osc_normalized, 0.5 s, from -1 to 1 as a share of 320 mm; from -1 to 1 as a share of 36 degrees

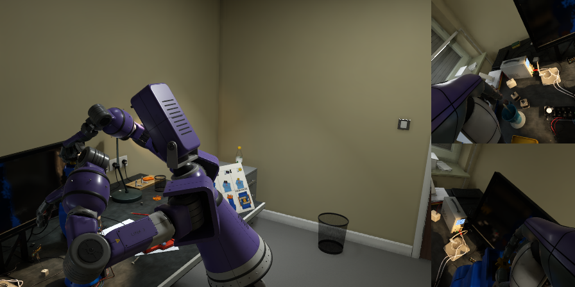R 518 -160 499, 2 4 -100, 99 -12 2, 8, tips 18 30 107, 18 62 108, 7 44 66, -10 42 59. L 430 172 422, 0 0 -100, -100 0 0, 96, tips 15 12 123, 21 -106 124, 4 -106 125, -13 -107 122. Base. Camera -2 1168 908, -2 -97 -23, -100 2 1

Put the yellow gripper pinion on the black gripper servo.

[0.000, -0.002, -0.014, 0.012, -0.006, 0.001, 0.90, 0.000, 0.000, 0.000, 0.000, 0.000, 0.000, 0.000, 0.000, 0.000, 0.000, 0.000, 0.000, 0.000, 0.000, 0.000, 0.000, 0.000, 0.000, -1.00, 0.000, 0.000, 0.000, 0.000, 0.000, 0.000, 0.000, 0.000, 0.000, 0.000, 0.000, 0.000, 0.000, 0.000, 0.000]
